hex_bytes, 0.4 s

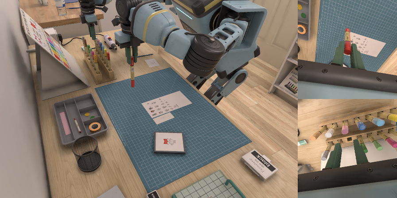R -297 467 1064, 1 100 0, 46 0 -89, 29. L -65 424 738, 0 100 0, 85 0 53, 15. Base. Camera 652, 1 65 76, 100 -1 0

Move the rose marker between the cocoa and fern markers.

69FC3F7FA8097F97FFBD3800800800800800800FF5800800800
